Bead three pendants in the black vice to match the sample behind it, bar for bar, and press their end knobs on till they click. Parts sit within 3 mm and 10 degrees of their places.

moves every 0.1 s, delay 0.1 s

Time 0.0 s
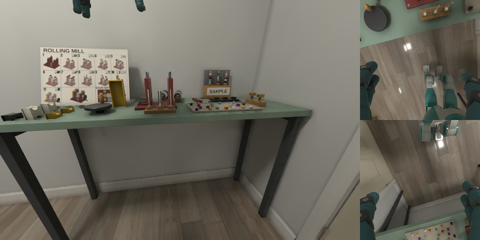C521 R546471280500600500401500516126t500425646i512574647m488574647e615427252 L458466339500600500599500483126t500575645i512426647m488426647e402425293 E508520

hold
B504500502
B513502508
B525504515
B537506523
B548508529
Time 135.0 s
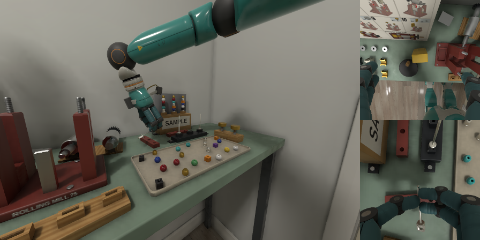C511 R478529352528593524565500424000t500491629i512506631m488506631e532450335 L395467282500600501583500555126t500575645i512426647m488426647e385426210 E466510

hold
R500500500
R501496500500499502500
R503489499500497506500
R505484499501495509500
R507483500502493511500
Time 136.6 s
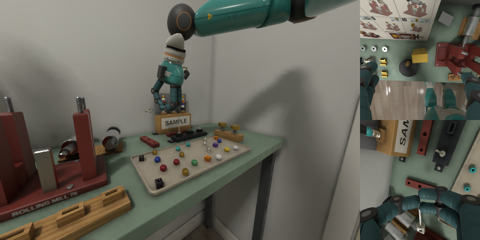C511 R487509351468590531574544448000t500491629i512506630m488506631e583445328 L394467282500600501583500555126t500575645i512426647m488426647e385426210 E466510

R513489499501492513500
R514489499501492513500
R515490499501493512500
R515491499502493513500
R515492498502492513500
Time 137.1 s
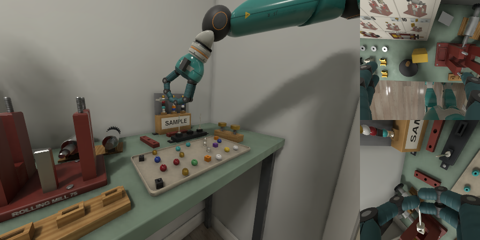C511 R494503350444578526568562460000t500491629i512506630m488506631e602449316 L395467282500600501583500555126t500575645i512426647m488426647e385426210 E466510

R516493498501492513500
R516493499501492513500
R516494499502492513500
R516494499502492513500
R517495499502492513500
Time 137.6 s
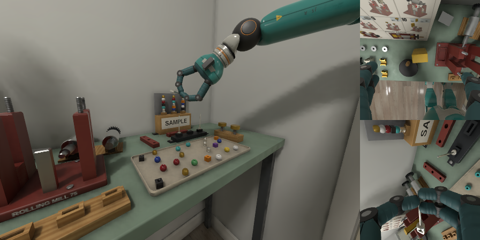C511 R503498349421559518554580473000t500491629i512506630m488506631e615452302 L394467282500600501583500555126t500575645i512426647m488426647e385426210 E466510

R516497499502493512500
R514498499501494511500
R510499499501495508500
hold
hold
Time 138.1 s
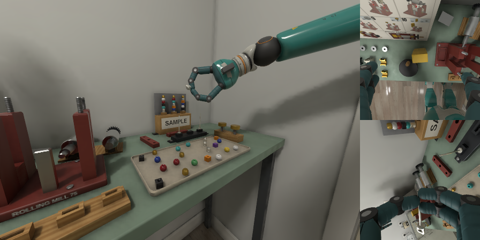C511 R510497349411545512542588479000t500491629i512506630m488506631e620458295 L395467282500600501583500555126t500575645i512426647m488426647e385426210 E466510

hold
hold
hold
R500501501501500500500
R499504506504500499500
R499508512508501498500
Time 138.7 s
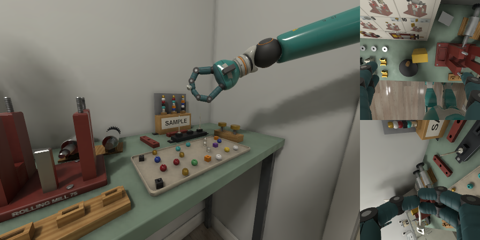C511 R509498350412545513543589483000t500491629i512506630m488506631e619458296 L395467282500600501583500555126t500575645i512426647m488426647e385426210 E466510

R499512517513501496500
R500514519519501495500
R501514519523500493500e494491507
R501511517522500493500e495490506
R501509513520500494500e495490505
